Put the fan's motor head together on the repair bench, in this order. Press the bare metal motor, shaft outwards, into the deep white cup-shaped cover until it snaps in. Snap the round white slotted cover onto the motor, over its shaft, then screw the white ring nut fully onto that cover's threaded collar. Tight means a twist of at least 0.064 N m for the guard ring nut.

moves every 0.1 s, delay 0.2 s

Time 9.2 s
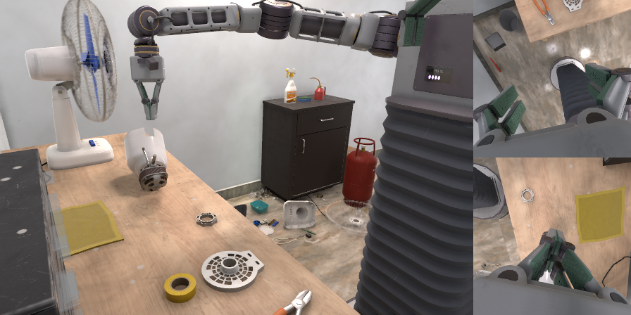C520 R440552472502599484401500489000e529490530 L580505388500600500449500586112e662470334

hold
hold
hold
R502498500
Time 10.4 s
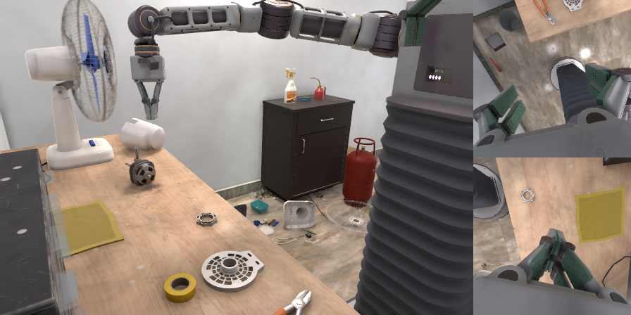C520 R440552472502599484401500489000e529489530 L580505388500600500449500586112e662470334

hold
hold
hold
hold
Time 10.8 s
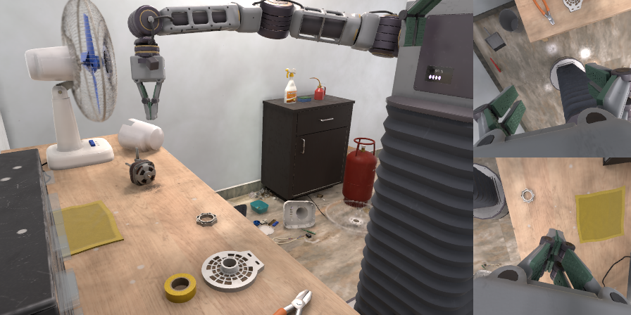C520 R440552472502599484401500489000e529489530 L580505388500600500449500586112e662470334

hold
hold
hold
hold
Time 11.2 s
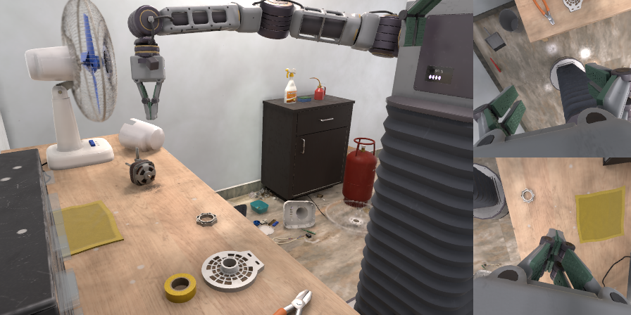C520 R440552472502599484401500489000e529489530 L580505388500600500449500586112e662470334

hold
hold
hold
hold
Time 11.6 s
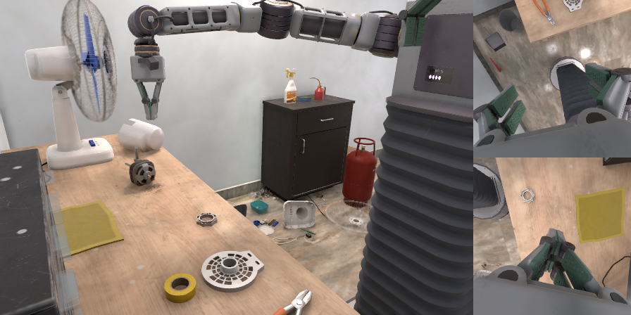C520 R440552472502599484401500489000e529489530 L580505388500600500449500586112e662470334

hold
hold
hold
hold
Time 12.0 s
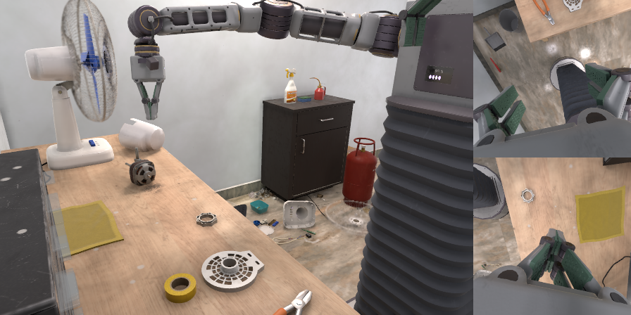C520 R440552472502599484401500489000e529489530 L580505388500600500449500586112e662470334

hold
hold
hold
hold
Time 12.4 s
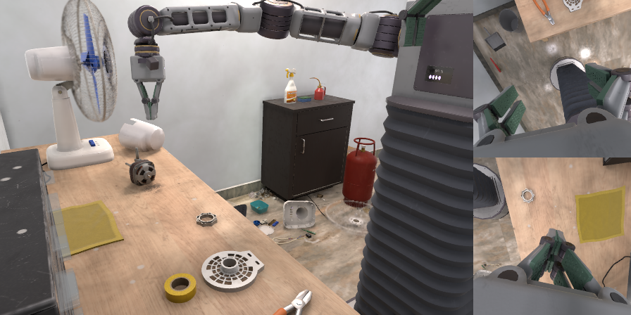C520 R440552472502599484401500489000e529489530 L580505388500600500449500586112e662470334

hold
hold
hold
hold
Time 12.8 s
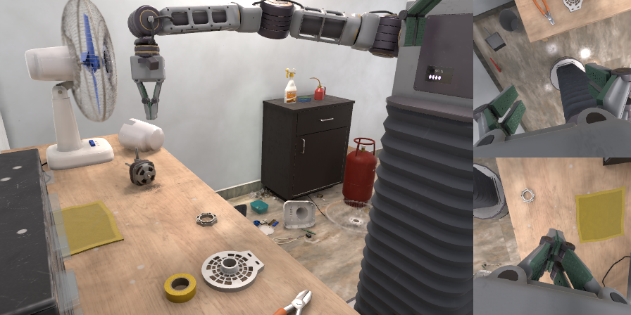C520 R440552472502599484401500489000e529489530 L580505388500600500449500586112e662470334

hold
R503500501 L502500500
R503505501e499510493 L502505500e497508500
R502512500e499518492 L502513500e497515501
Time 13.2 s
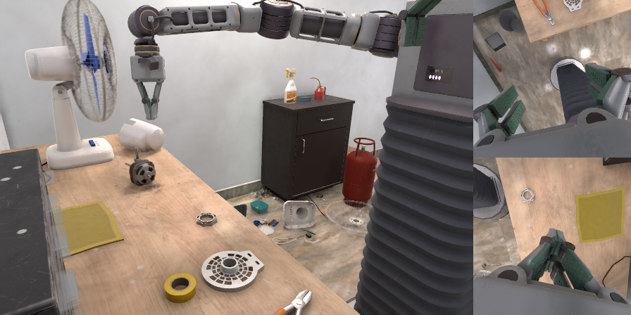C520 R440552472502599484401500489000e529490530 L580505388500600500449500586112e662470334

R502520500e499525492 L502521500e497522501
R502524500e499527492 L501524500e497524500
R502525500e499527493 L501525500e497525500
R502521500e499525493 L502522500e498524500
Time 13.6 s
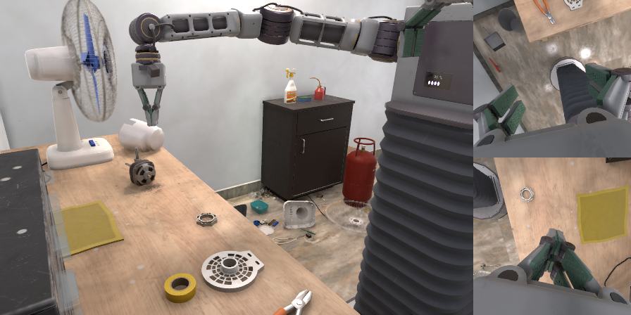C520 R440557472502599484401500489000e529495530 L580510388500600500449500586112e662475333

R503518500e499524493 L502519500e498522500
R503517500e499523493 L502518500e497521500
R502517500e499522492 L502517500e497520500
R502516501e499521492 L502517500e498519501
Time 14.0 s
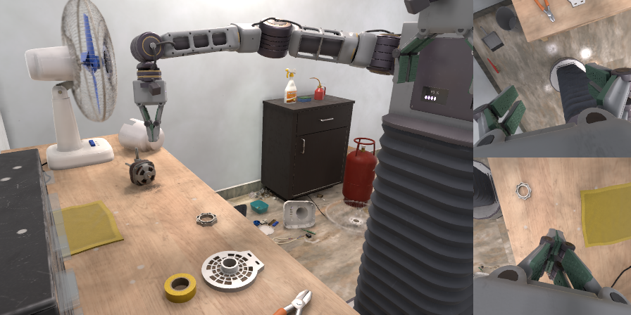C520 R440568472502599484401500489000e529505530 L580521388500600500449500586112e662485333

R502517500e499523493 L502519500e498521501
R502519500e499524493 L502520500e497523500
R502517500e499522493 L501517500e497520500
R502515500e499520493 L501516500e498518501
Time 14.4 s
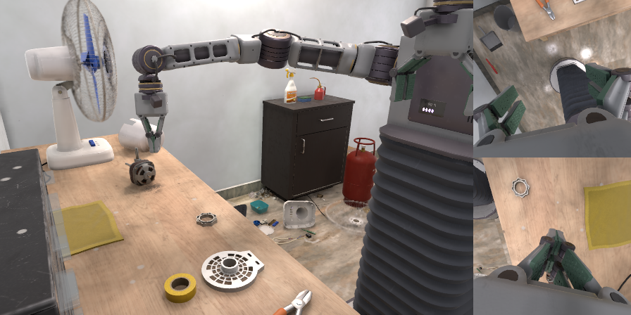C520 R440576472502599484401500489000e529513530 L580529388500600500449500586112e662493333

R502516501e499521493 L502517500e498519501
R502515501e500521493 L502515500e498519501
R502509500e500517493 L502509500e497515502
hold
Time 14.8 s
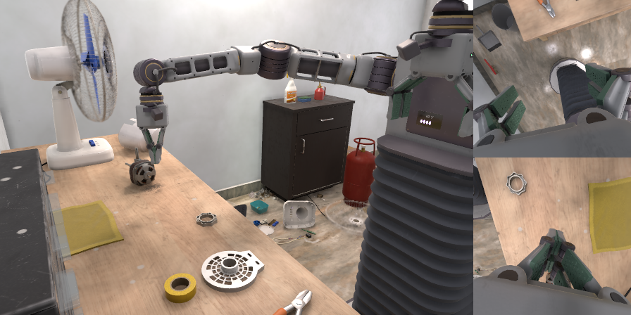C520 R440584472502599484401500489000e529521530 L580537388500600500449500586112e662501333

hold
hold
hold
hold
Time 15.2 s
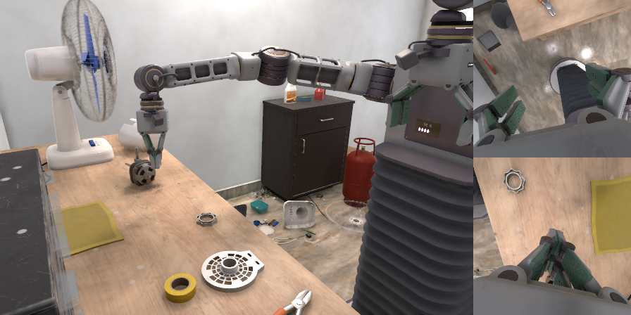C520 R440587472501599484401500489000e529525530 L580539388500600500449500586112e662505334

R501499502499505500540 L501500499
R500498505498512500540
R497498509497521500540
R496497511497527500540
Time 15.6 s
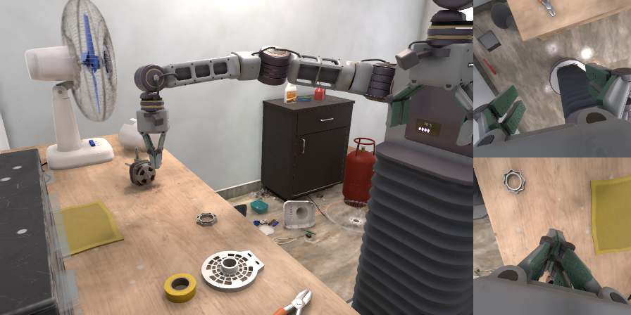C520 R440587472501599484400500491000e529525530 L580540388500600500449500586112e662505334

R495497512496531501540
R494497513496534502540
R494498514496535502536
R494497513496535503500
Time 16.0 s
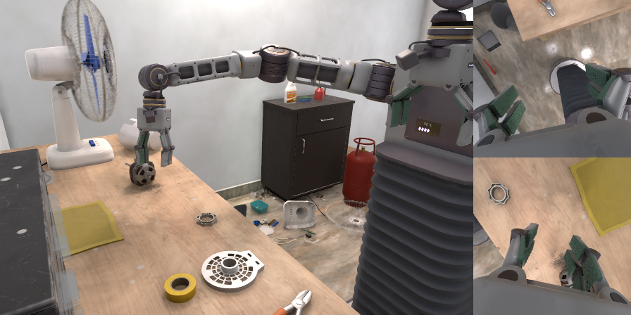C520 R438586476494598480404500528069e530524538 L580540388500600500449500586112e662505333

R494497513497535503500e504493510
R494497514497535503500e504491507
R494497514497535504500
R494497514498534504500
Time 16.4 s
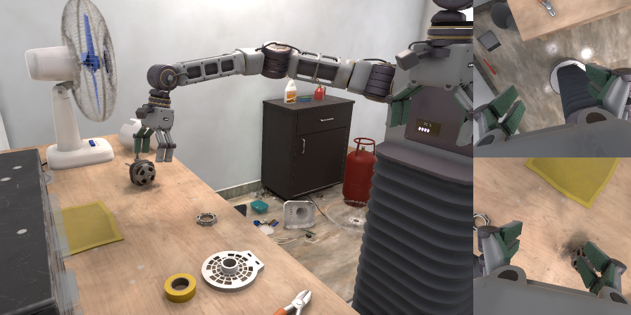C520 R434586483478596482435500576104e533520547 L580540388500600500449500586112e662505334

R494497514499535504500
R494497514499535504500
R494497514500535505500e497506494
R495497514501535505500e495510491
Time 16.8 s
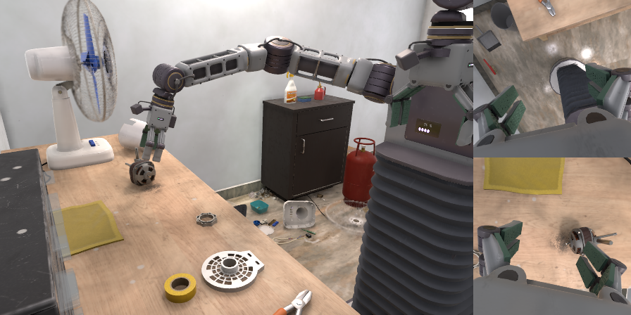C520 R431586488468594492474500597104e534518549 L580540388500600500449500586112e662505334

R495499515501536504500e494505482
R494499514501535505500e493504477
R494501514502532504500e493510476
R495505514502529503500
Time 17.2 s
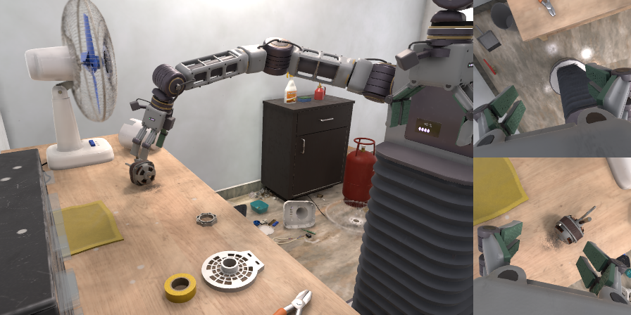C520 R428585494462592510525500597104e533519546 L580540388500600500449500586112e662505334

R495511513502524503500
R495516511502519503500
R497517508501511501500
R498514504
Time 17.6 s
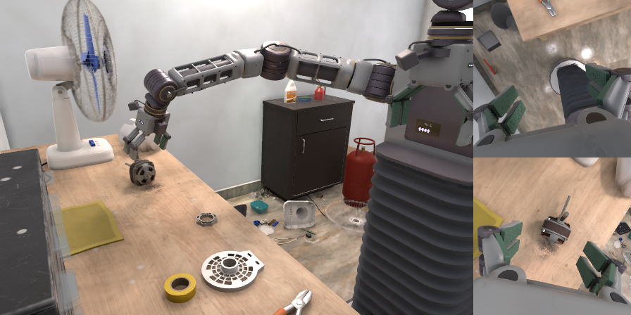C520 R425588500466590528563500577104e530522538 L580540388500600500449500586112e662505334

R500508503
R502503501
hold
hold
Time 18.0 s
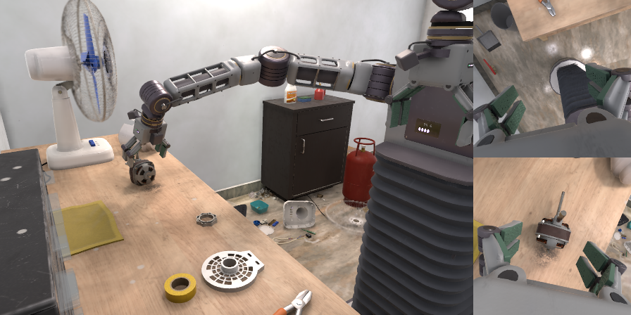C520 R423595503468589532571500571104e529526534 L580540388500600500449500586112e662505334

hold
hold
R501498500
R501498498
hold
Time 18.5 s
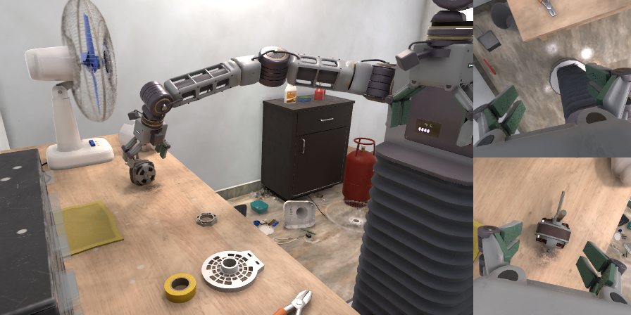C520 R423595503468589532571500571104e529526534 L580540388500600500449500586112e662505334

hold
hold
R501505502501500501500
R499512504501499501494
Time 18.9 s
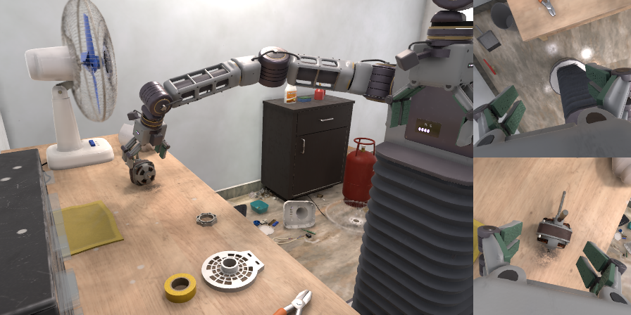C520 R423595502468589532571500571104e529526533 L580540388500600500449500586112e662505334

R498516506501499501500
R497515506
R497514506501500501500
R497513505
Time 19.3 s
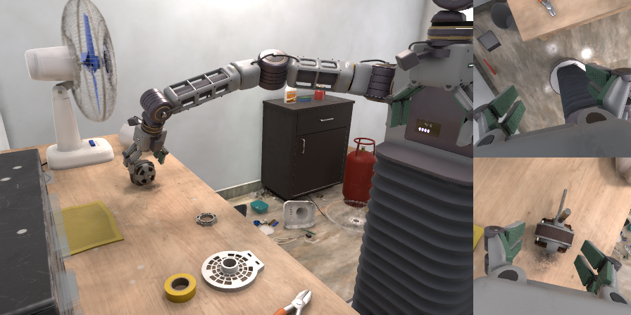C520 R422601504467588533570500571099e529529533 L580540388500600500449500586112e662505334

R497512505
R497511505
R498509505
R499507504
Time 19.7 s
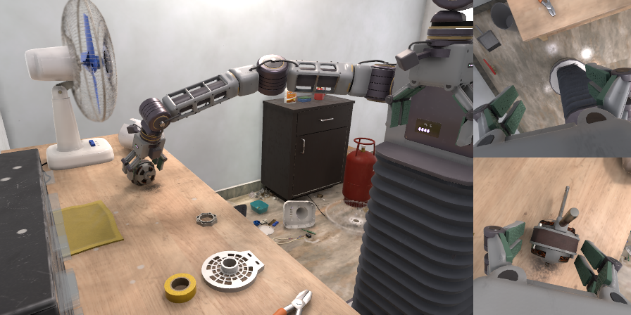C520 R420608506466588534570499571098e528533531 L580540388500600500449500586112e662505334

R500504502
hold
R502499500
R502498500500500500468
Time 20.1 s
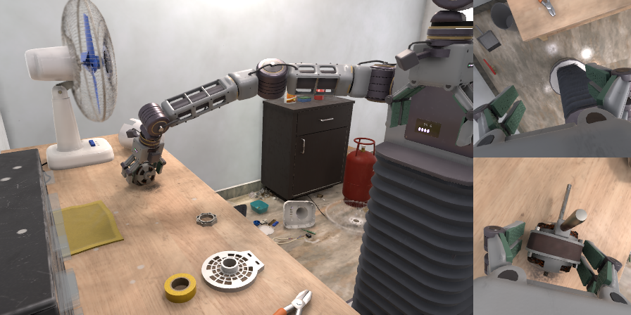C520 R418611508466588534570500571098e528535529 L580540388500600500449500586112e662505334

hold
hold
hold
hold
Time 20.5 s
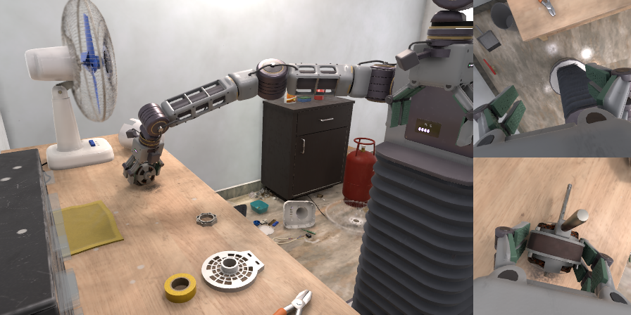C520 R418611508467588534570499571079e528536529 L580540388500600500449500586112e662505334

hold
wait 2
R502489499
R504480497499499501500
R513472488500497501500
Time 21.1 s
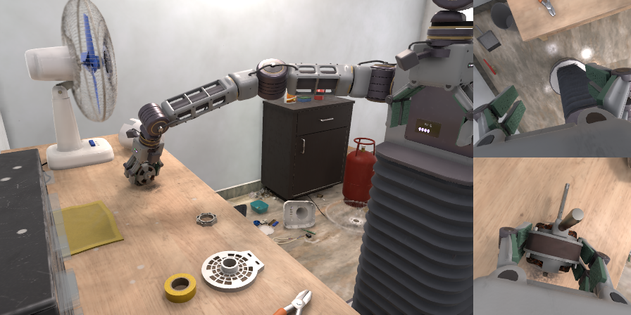C520 R418611508467588534570499571079e528536529 L580540388500600500449500586112e662505334

R525468478500496501500
R536476468500494501500
R540485462500493501500
R542494459501492500500
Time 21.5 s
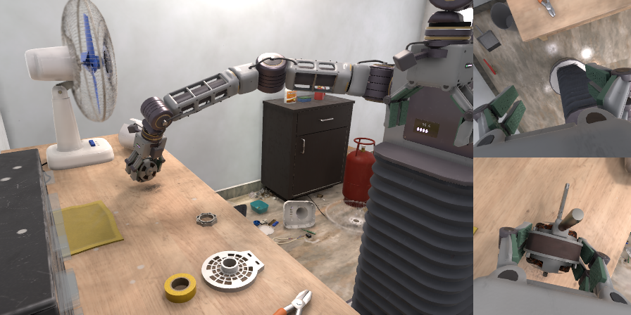C520 R423605503465588532567500574079e529529535 L579540388500600500449500586112e662505333

R541495458500492500500
R541495458500492500500
R542493459500492500500
R539497463500493501500
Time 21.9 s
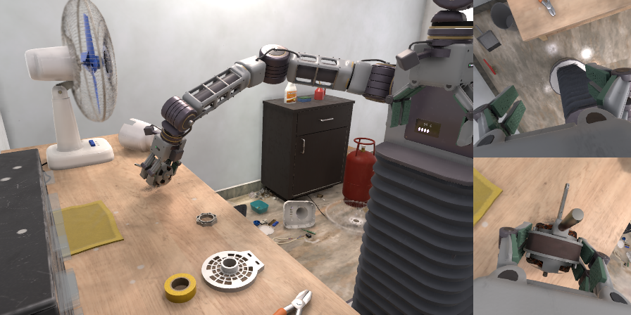C520 R439603487462588528559500581079e530524541 L580540388500600500449500586112e662505333

R532503470500494501500
R520509481
R509512491
R503510497
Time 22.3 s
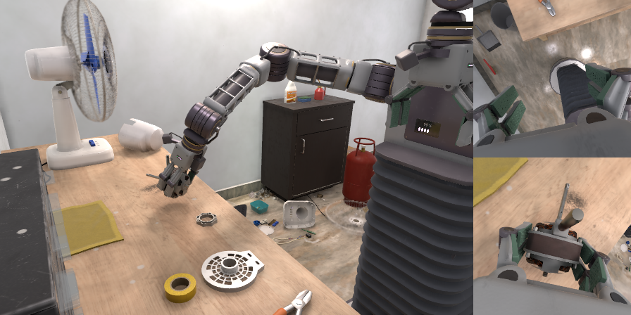C520 R454605472459588524550500587079e531523540 L580540388500600500449500586112e662505334

R502506499
R502499500
R503500500500499500525
hold
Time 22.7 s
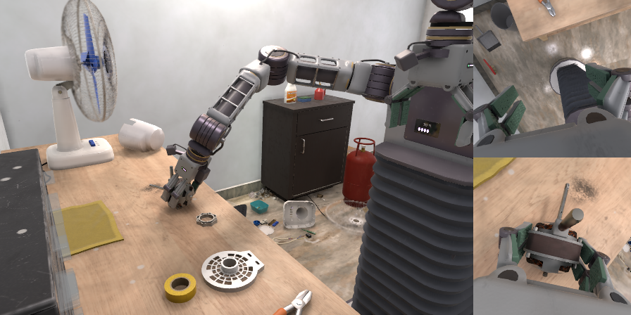C520 R456611470459588523549500587079e530525538 L580540388500600500449500586112e662505333

R502500501501500500500 L501499500
R501500501
hold
hold
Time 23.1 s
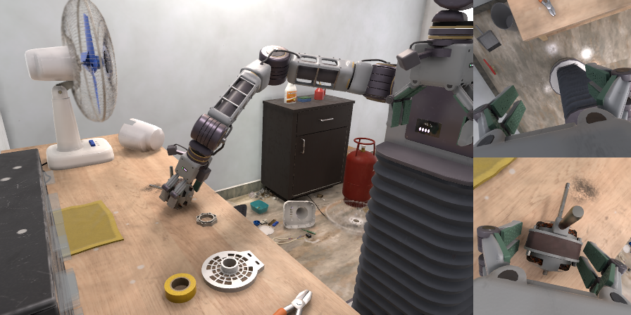C520 R456611469458588523549500587105e530526538 L580540388500600500449500586112e662505334

hold
hold
hold
hold
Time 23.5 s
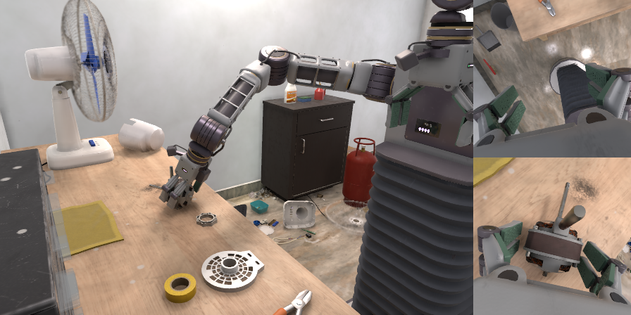C520 R456612470458588524549500587105e530526538 L580540388500600500449500586112e662505334

hold
R501499501
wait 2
R501498500
R501498500499500499500
R501497500498500497500
R501496500496500494500
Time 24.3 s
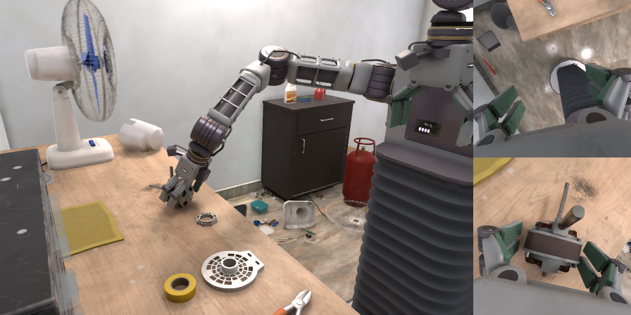C520 R456612470459588523549500587105e530526538 L580540388500600500449500586112e662505334

R501496500495500491500
R501496501493500488500
R501495501492500486500
R501494500491500485500
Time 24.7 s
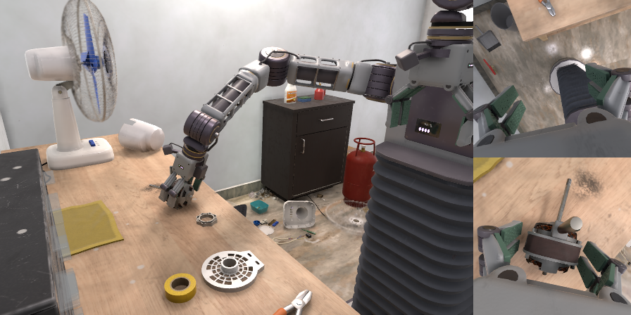C520 R456611470468593518549500587104e530527539 L580540388500600500449500586112e662505334

R501495500491500484500
R501496500491500485500
R501497501492500485500
R500498501492500485500
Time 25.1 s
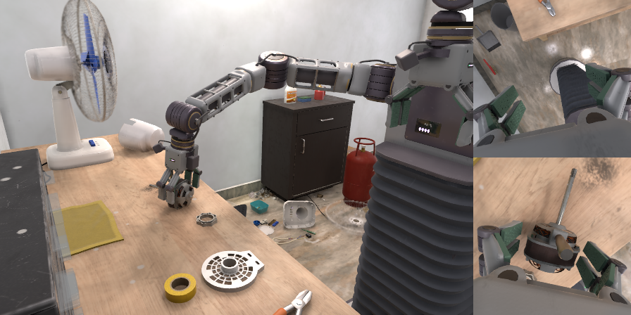C520 R456610470490599506549500587104e530529539 L580540388500600500449500586112e662505334

R500498501491500484500
R501499500491500485500
R501498501493500487500
R501498500494499489500
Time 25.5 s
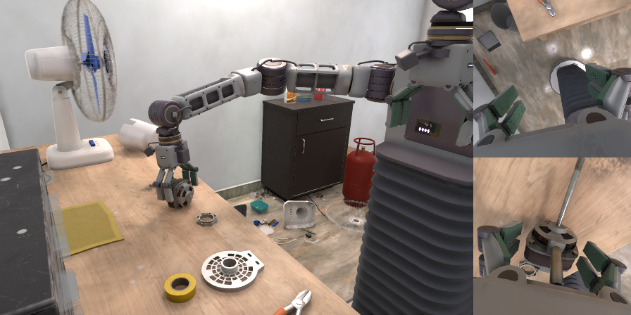C520 R455609470513599493549500587105e528534535 L580540388500600500449500586112e662505334

R502498500496500493500
R502499500497500496500
R502498501499500498500
hold
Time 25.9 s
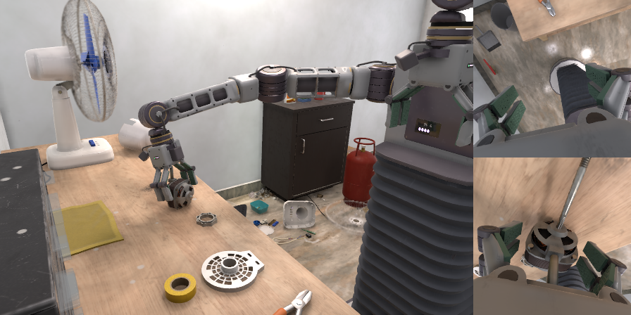C520 R455610470527595485549500587105e528539528 L580540388500600500449500586112e662505334

hold
R502498500500500500462
hold
hold
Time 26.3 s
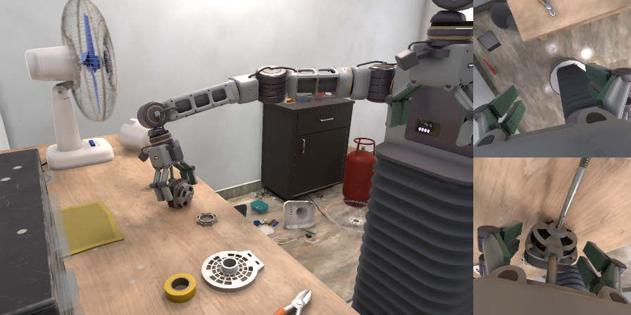C520 R455610470528595485549500587104e528540527 L580540388500600500449500586112e662505334

hold
hold
hold
hold
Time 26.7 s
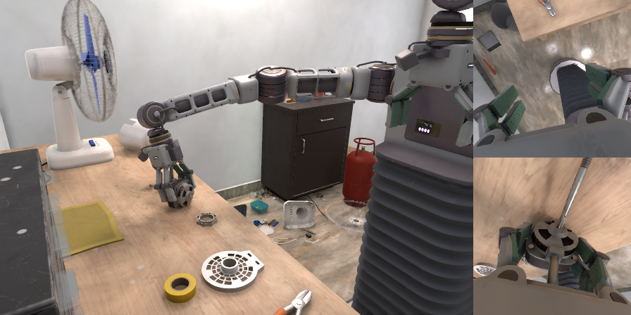C520 R455610470528595485549500587079e528540527 L580540388500600500449500586112e662505334

hold
R502490500
R502482499501500502500
R503475492504498508500
R506474486506497513500 L504498500
R508474480508496517500
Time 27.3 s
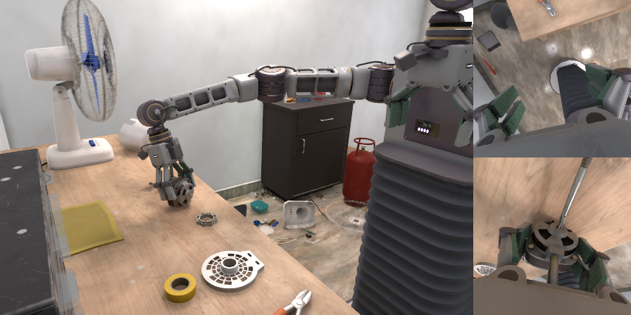C520 R455607470526596486548500587079e528539528 L579540388500600500449500586112e662505334

R507476477509495520500
R507478474510494522500
R507482475510495523500e502479492
R507483475509495523500e502479488
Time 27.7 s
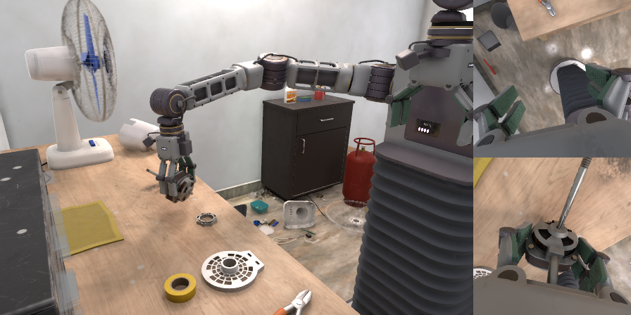C520 R457599460497600502541500591079e529528533 L580540388500600500449500586112e662505333

R507485475509495523500
R508487475508495523500
R509490474508494523500
R508492475508494523500
